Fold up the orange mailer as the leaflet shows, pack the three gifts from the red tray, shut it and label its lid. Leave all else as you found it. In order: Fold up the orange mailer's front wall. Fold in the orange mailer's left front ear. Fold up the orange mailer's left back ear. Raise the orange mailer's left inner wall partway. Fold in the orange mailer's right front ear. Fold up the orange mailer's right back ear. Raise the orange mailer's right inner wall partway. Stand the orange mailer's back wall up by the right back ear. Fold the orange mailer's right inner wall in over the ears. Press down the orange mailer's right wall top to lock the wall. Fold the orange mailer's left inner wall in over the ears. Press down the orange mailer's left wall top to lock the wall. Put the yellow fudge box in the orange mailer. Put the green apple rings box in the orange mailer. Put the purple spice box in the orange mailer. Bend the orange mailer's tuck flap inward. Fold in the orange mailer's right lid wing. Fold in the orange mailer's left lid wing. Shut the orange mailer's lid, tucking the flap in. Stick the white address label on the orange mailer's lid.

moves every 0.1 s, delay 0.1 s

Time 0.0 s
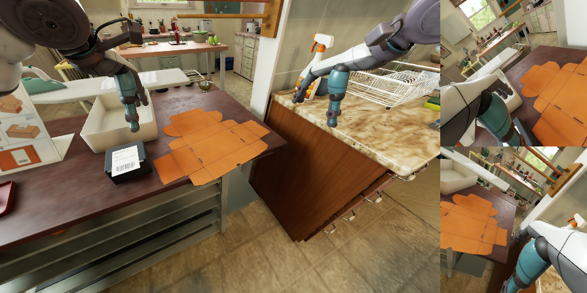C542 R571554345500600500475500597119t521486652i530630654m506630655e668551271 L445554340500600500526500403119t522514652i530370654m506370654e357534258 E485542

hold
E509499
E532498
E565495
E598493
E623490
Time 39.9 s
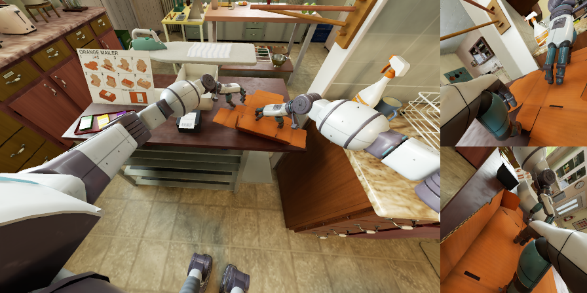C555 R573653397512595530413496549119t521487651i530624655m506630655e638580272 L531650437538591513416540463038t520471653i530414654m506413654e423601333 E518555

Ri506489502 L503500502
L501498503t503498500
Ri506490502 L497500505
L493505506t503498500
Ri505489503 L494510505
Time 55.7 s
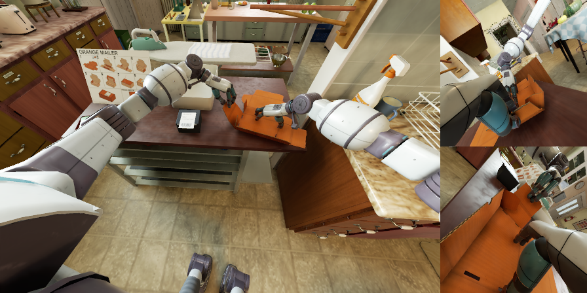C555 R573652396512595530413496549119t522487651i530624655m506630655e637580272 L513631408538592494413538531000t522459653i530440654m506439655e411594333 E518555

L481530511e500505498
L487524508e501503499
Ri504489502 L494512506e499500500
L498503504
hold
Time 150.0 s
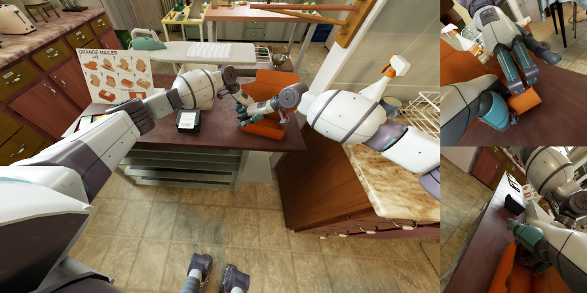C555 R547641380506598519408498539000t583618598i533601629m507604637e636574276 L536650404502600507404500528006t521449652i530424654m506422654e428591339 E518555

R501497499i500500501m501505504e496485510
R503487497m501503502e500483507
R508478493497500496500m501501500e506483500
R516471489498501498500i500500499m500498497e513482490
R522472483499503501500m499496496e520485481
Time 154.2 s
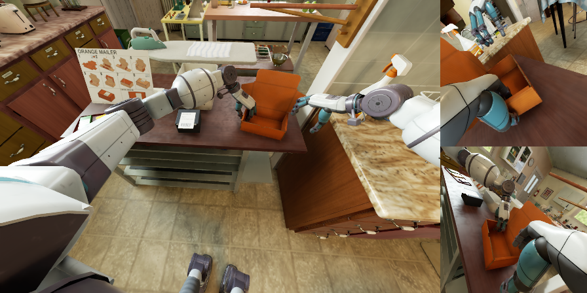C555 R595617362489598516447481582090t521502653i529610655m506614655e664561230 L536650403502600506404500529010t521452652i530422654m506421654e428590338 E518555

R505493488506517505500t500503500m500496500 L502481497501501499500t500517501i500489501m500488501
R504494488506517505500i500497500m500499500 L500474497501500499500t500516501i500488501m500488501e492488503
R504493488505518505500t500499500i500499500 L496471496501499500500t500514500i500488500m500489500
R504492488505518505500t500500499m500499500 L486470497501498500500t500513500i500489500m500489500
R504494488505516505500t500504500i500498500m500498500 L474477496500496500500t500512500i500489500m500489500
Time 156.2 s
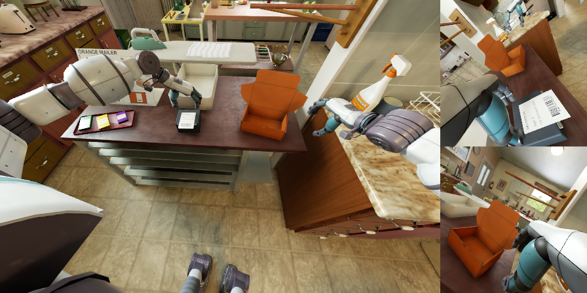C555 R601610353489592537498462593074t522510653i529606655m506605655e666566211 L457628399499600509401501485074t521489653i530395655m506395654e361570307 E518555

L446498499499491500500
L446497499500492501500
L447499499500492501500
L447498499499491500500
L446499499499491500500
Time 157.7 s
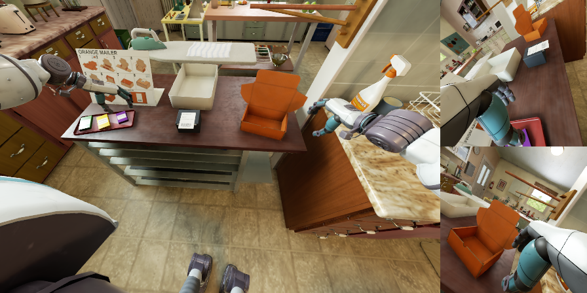C555 R601610353489592537498462593074t522510653i529606655m506605655e666566211 L370629397496600506416500446074t521489653i530395655m506395654e338542277 E518555

L450517501
L449518501
L449518502
L453517502
L472511501e505510509
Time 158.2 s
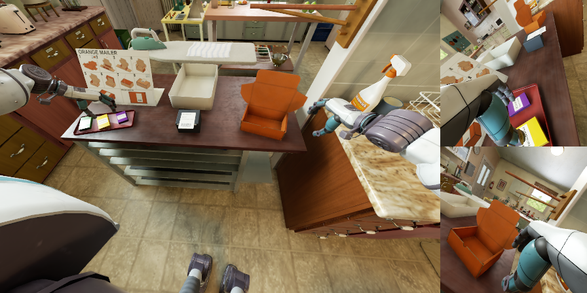C555 R601610353489592537498462593074t522510653i529606655m506605655e666566211 L342638397497600506416500446074t521489653i530395655m506395654e340548280 E518555

R500500500 L491504500499499501500
hold
hold
hold
hold
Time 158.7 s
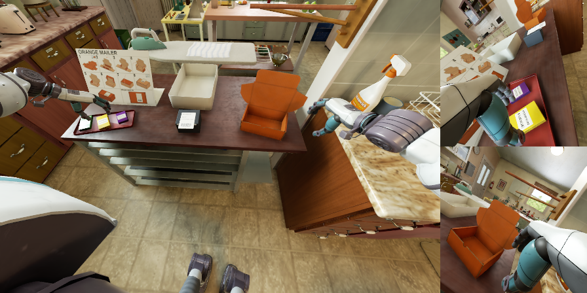C555 R601610353489592537498462593074t522510653i529606655m506605655e666566211 L335641398496600505416500445074t521489653i530395655m506395654e341551283 E518555

R499499501 L500500501
L500499501
R500499500
hold
hold
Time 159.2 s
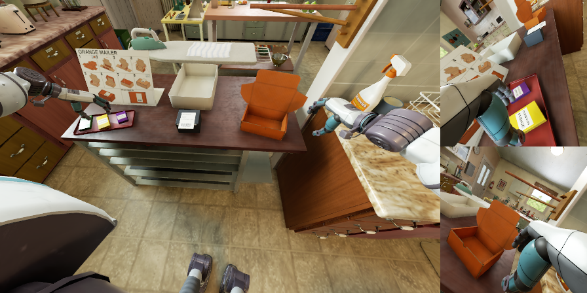C555 R601610354489592537498462593074t522510653i529606655m506605655e666566211 L335641398496600505416500445074t521489653i530395655m506395654e341551283 E518555

hold
L499511498t500501500i500499500m500499500
L498521497501499500500
L498524498
L499520499
L500515500
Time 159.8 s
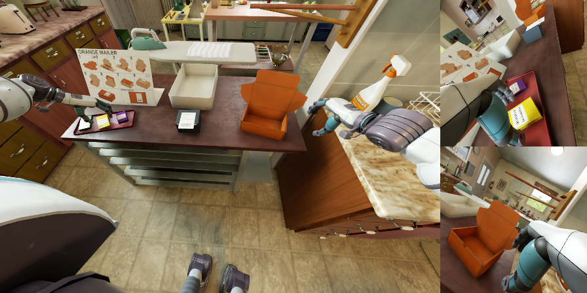C555 R601610354489592537498462593074t522510653i529606655m506605655e666566211 L334647397496600506417500444075t521490653i530394655m506394654e342554283 E518555

R500500500 L500510500
L500505500
hold
hold
hold
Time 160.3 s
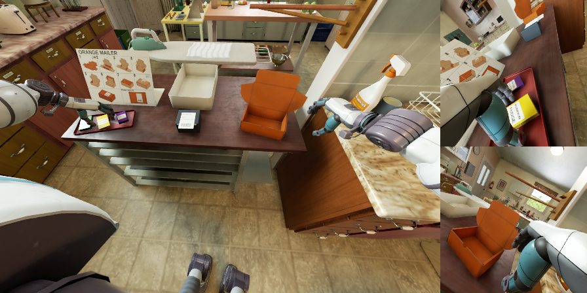C555 R601610354489592537498462593074t522510653i529606655m506605655e666566211 L334651397497600507417501444076t521490653i530394655m506394654e343556285 E518555

L500504500t500496500i500503500m500503500
L500503500t500494500i500504500m500505500
L500502500i500505500m500505500
Lt500495500m500505500
Lt500496500i500505500m500505500
Lt500496500i500505500m500505500
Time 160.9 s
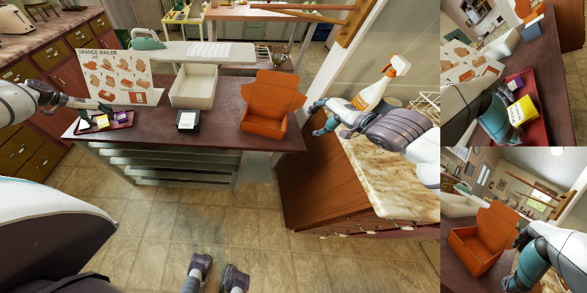C555 R601610354489592537498462593074t522510653i529606655m506605655e666566211 L334651397497600506417501444066t521484653i530396655m506401654e342556284 E518555

Lt500496500i500505500m500505500
Lt500496500i500505500m500505500
L499501499t500496500i500505500m500505500
L500498499t500501500i500505500m500499500
L502493499i500505500
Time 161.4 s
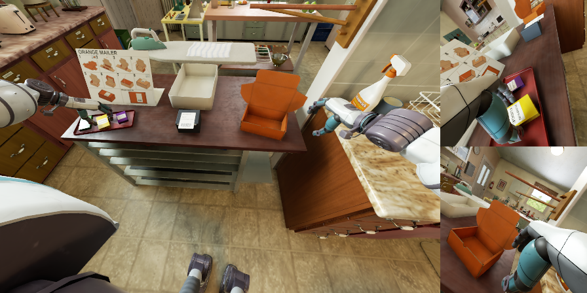C555 R601610354489592537498462593074t522510653i529606655m506605655e666566211 L334651397496600506417501444057t521481653i529401655m506406655e342556284 E518555

L505486500i500505500
L514479500i500505500
L524475499i500505500
L534471499i500505500
L541470499i500505500
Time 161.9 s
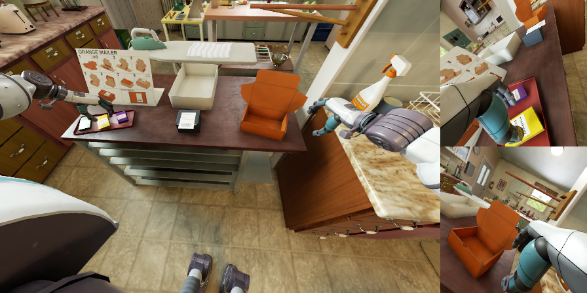C555 R601610354489592537498462593074t522510653i529606655m506605655e666566211 L342642397495600506417500444055t521482653i529409655m506405655e340549281 E518555

L545470499i500505500
L546472499500501499500i500505500
L547476499i500505500
L548481499500502499500i500505500
L550488498500505499500i500505500
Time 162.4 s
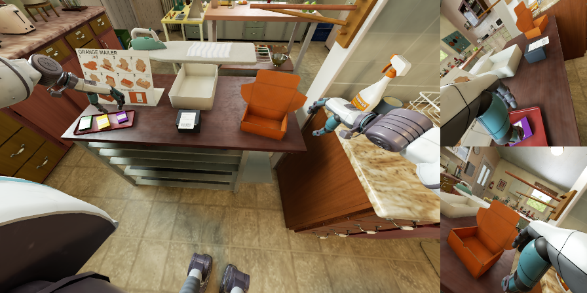C555 R601610354489592537498462593074t522510653i529606655m506605655e666566211 L367627396495600506416500445051t521482653i529417655m506405655e337540276 E518555

L552494498500506499500i500505500
L553499498500507499500i500506500
L554501498501507499500i500506500
L555502498501508499500i500506500
L554501498500508500500i500506500
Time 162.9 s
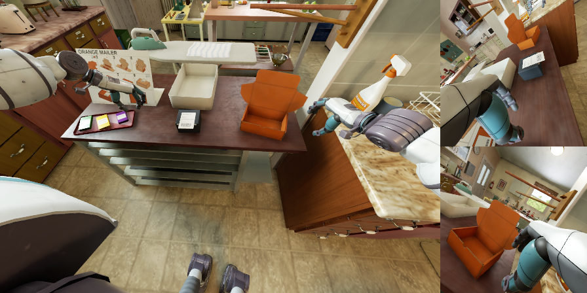C555 R601610354489592537498462593074t522510653i529606655m506605655e666566211 L393625395497600507411500454047t521482653i529425655m506405655e339544279 E518555

L554502498500507500500i500506500e510516519
L554502498500507499500i500506500e511517519
L557501498500508499500t500495500i500502499m500501500
L556502497500508500500t501491499i500503498m500503499
L554501498501507500500t500495500i501502500m500503500
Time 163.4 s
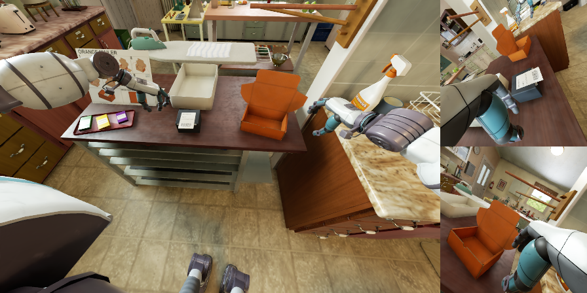C555 R601610353489592537498462593074t522510653i529606655m506605655e666565211 L425626394498600508405500469040t521480653i529434654m506405654e344554288 E518555

L554501498501507499500t500495500m500505500
L554501498500508499500t500495501
L554501498500508500500t500494500i500501500m500505500e523519526
L554502497500507500500t500494500m500505500e525517526
L554502497501507500500t500494500m500505500e527518526
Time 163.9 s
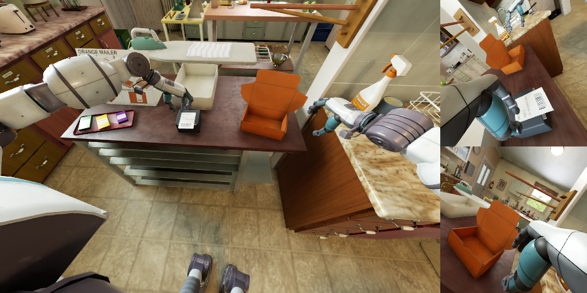C555 R601610353489592537498462593074t522510653i529606655m506605655e666566211 L455626393499600509402500482026t522470653i530436655m506412654e355566301 E518555

L554502497501508500500t500494500m500505500e529519526
L554502497500508500500t500494500m500505500e531518526
L554500498500507500500t500495500m500505500e534516526
L555501498500507500500t500495500m500505500e535515525
L555502498500507499500t499495500m500505500e537515524
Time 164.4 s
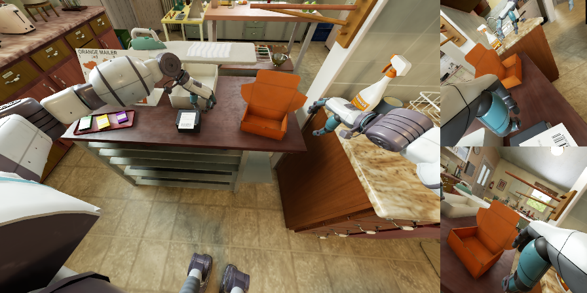C555 R601610354489592537498462593074t522510653i529606655m506605655e666566211 L485627392500600509400500496013t522462653i530436655m506420654e372576316 E518555

L554502498501507499500t499495500m500505500e538514523
L554501498501508500500t500495500m500505500e540511523
L554502497501508500500t500495500m500505500e542510522
L554501498501507500500t500495500m500505500e543509520
L554502497500507500500t500495500m500505500e545507519
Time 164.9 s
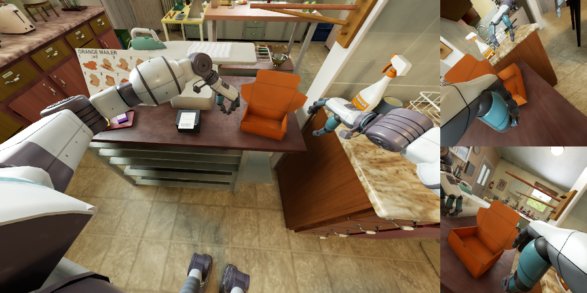C555 R601610353489592537498462593074t522510653i529606655m506605655e666566211 L514628391501600510401500511002t521454653i530436655m506428654e394583329 E518555

L554502497500507500500t500495500m500505500
L554501498501507500500m500505500
L554501497501507500500t500496499i499503499m500501500
L554502497501508499500t500496499i499503499m500500499
L554501498501508499500e550499511
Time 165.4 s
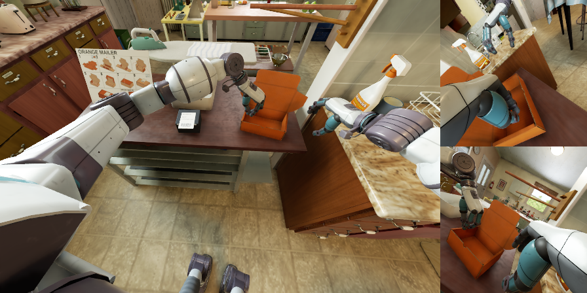C555 R601610354489592537498462593074t522510653i529606655m506605655e666566211 L544629390502600509403500524000t521450654i530435655m506434654e420586338 E518555

L550501498501507500500i500503499e547496509
L531500498t501496499
L510500499
hold
hold
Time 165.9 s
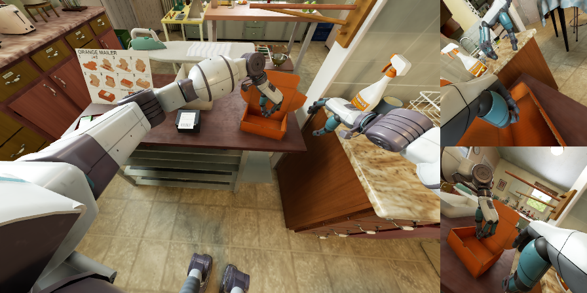C555 R601610354489592537498462593074t522510653i529606655m506605655e666566211 L561630389503599510405499532000t521449654i530435655m506434654e439585342 E518555

hold
L501501500
L502501500
L502501500
Lt500497499
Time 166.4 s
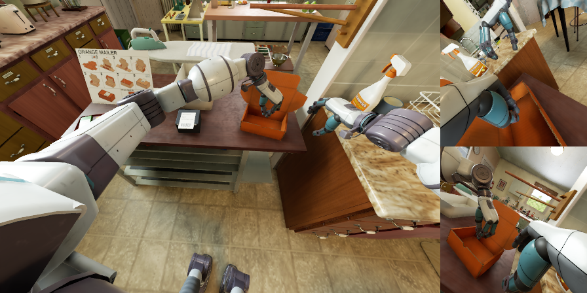C555 R601610354489592537498462593074t522510653i529606655m506605655e666566211 L561630389503599510405500532000t521449654i530435655m506434654e439585342 E518555

Li500502499
hold
Li500503499
Lt501497499m500501501
L499500500
L483499500500498500500t500503500i500497500m500495501
L461499501500495500500t500521501i500485501m500479501
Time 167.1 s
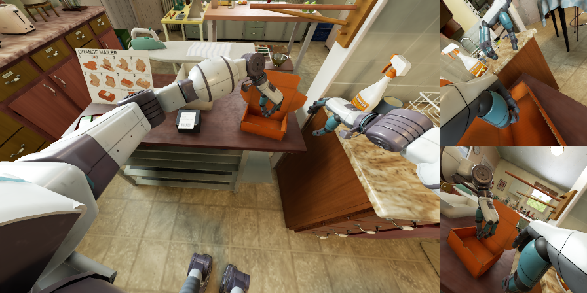C555 R601610354489592537498462593074t522510653i529606655m506605655e666566211 L561630389503599510405500532000t521449653i530435655m506434655e439585342 E518555

L446498503499492499500t500534501i501465501m500465500
L442498503499492499500t500536500i500465500m500473500e446498489
L444499503499492500500t500522499i500476498m500481499e448495487
L446499503499492500500i499490498m500491499e451495485
L446499503499492500500e452495483
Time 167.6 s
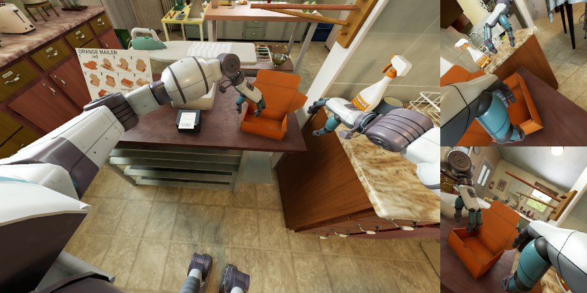C555 R601610354489592537498462593074t522510653i529606655m506605655e667566211 L535629390503599510402501519069t521487654i530397655m506399655e414585337 E518555

L445500502499492501500e453494482
L444498503499492501500e455492480
L444499503499493500500e457490479
L445499503500493500500
L445500502499492500500
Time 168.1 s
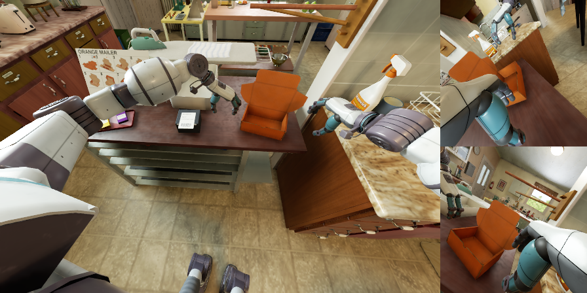C555 R601610354489592537498462593074t522510653i529606655m506605655e666565211 L505628391501600510400501504076t521490654i530394654m506394654e388581326 E518555

L445498503499492500500
L445499504499492500500
L445499503499492500500e465482475
L445499503500492501500e467480475
L445499502500492501500e469480474
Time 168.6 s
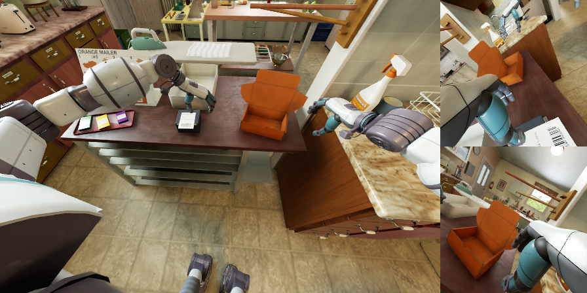C555 R601610353489592537498462593074t522510653i529606655m506605655e666566211 L478628392500600509400501491076t521490654i530394654m506394654e367574312 E518555

L445499502499492500500e472480474
L445499503499492500500
L445499503499492500500
L445500503499492500500
L445499503500492500500
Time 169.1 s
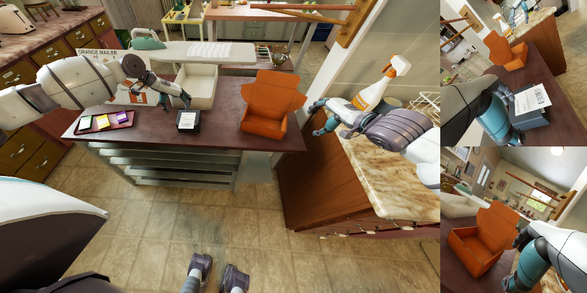C555 R601610354489592537498462593074t522510653i529606655m506605655e666566211 L445627394499600508403501474076t521490654i530394654m506394654e352563298 E518555

L445498503500492501500
L444498503499492501500
L445499502499492500500
L445499503500492500500
L445499503500492500500
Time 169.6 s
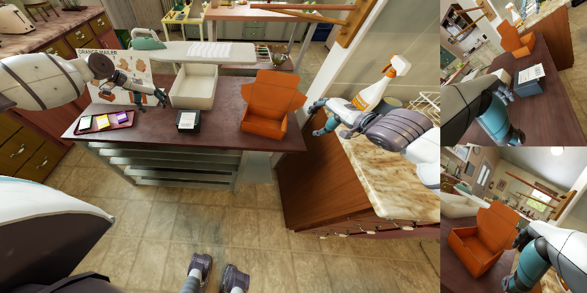C555 R601610354489592537498462593074t522510653i529606655m506605655e666566211 L414626395498600507408501460076t521490654i530394654m506394654e342552285 E518555

L444499503500492500500
L445501503499493501500
L446503502499494501500
L446507502500495500500
L446511502500496501500
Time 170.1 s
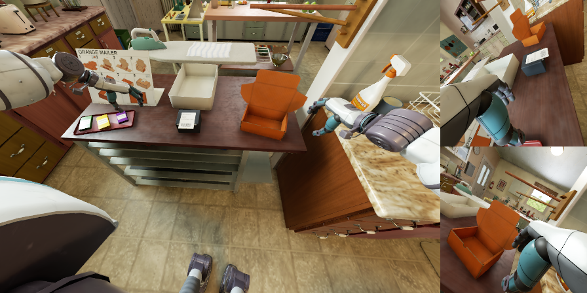C555 R601610354489592537498462593074t522510653i529606655m506605655e666566211 L384626396497600506415500448076t521490654i530394654m506394654e338543278 E518555

L447515502
L448518501
L448519502
L448519502
L448519501
